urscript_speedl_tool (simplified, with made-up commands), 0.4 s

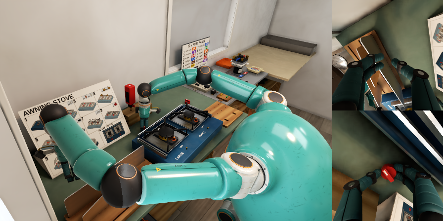R -83 733 930, -2 100 2, 7 2 -100, 27, tips 0 -22 145, 12 22 146, -12 23 146. L -284 600 497, 6 100 -2, -37 4 93, 16, tips 0 17 145, 12 -16 146, -12 -16 147. Base. Camera 752, 3 55 83, 100 -5 0

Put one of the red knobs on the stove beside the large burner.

right: speedl(in_tool([-0.001, -0.001, -0.035, 0.00, 0.00, -0.07]), a=5)
right: rq_move(230)
right: set_thumb([0.000, 0.000, 0.000])
right: set_index([0.000, 0.000, 0.000])
right: set_middle([0.000, 0.000, 0.000])
left: speedl(in_tool([0.000, 0.000, 0.000, 0.00, 0.00, 0.00]), a=5)
left: rq_move(222)
left: set_thumb([0.000, 0.000, 0.000])
left: set_index([0.000, 0.000, 0.000])
left: set_middle([0.000, 0.000, 0.000])
set_base([0.000, 0.000, 0.000])
